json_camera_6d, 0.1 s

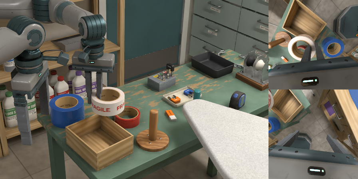R -258 92 1077, -2 87 50, -15 49 -86, 128. L -133 34 1364, -3 86 50, -99 -8 9, 19. Camera 847, 2 -86 -50
{"right": {"position": [-0.258, 0.092, 1.077], "rotation": [0.989, 0.094, -0.118, -0.149, 0.492, -0.858], "gripper": 0.128}, "left": {"position": [-0.133, 0.034, 1.364], "rotation": [-0.120, 0.496, -0.860, -0.992, -0.083, 0.091], "gripper": 0.019}}

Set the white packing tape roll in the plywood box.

{"right": {"position": [-0.258, 0.092, 1.077], "rotation": [0.989, 0.093, -0.118, -0.149, 0.492, -0.857], "gripper": 0.128}, "left": {"position": [-0.148, 0.065, 1.311], "rotation": [-0.257, 0.477, -0.840, -0.966, -0.146, 0.213], "gripper": 0.000}}
